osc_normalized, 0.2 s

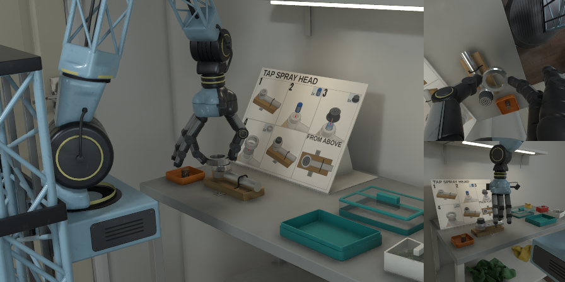R 484 146 118, 1 -1 -100, -92 39 -1, 53, tips 0 -38 176, 30 105 171, 0 38 178, -30 104 172. Camera -428 -1311 628, 51 82 -27, 84 -54 -5

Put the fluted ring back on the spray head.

[0.112, 0.146, 0.012, 0.001, -0.007, 0.551, 0.50, 0.000, 0.000, 0.000, 0.000, -0.018, 0.010, 0.000, 0.000, 0.000, 0.000, -0.014, 0.006]
